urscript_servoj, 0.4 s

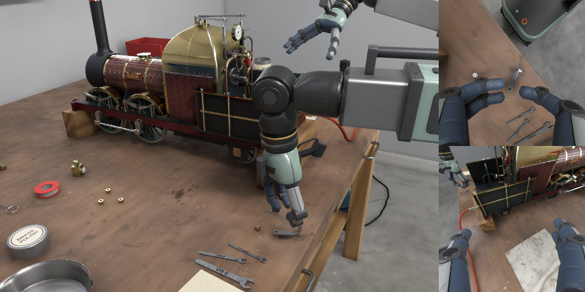R joints 28 100 178 54 -101 3, 644 -267 232, 30 75 -59, 93 -36 2, 126, tips 0 -75 146, 12 74 147, -12 74 147. L joints 12 91 56 5 -97 -54, 498 241 45, -8 -10 -99, -74 68 -1, 20, tips 0 19 130, 12 -18 130, -12 -18 131. Torso joints 609. Camera 297 777 463, 48 -76 -44, -86 -52 -4
servoj([0.4921, 1.7373, 0.178, 0.9493, -1.7560, 0.0463]) # right
rq_move(0) # right
set_thumb([0.000, -0.075, 0.146]) # right
set_index([0.012, 0.074, 0.147]) # right
set_middle([-0.012, 0.074, 0.147]) # right
servoj([0.2023, 1.5902, 0.056, 0.0842, -1.6866, -0.9422]) # left
rq_move(215) # left
set_thumb([0.000, 0.019, 0.130]) # left
set_index([0.012, -0.018, 0.130]) # left
set_middle([-0.012, -0.018, 0.131]) # left
set_torso([0.609])

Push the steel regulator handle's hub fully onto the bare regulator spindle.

servoj([0.1609, 1.5973, 0.041, 0.0018, -1.5993, -1.2412]) # left
set_index([0.012, -0.018, 0.131]) # left
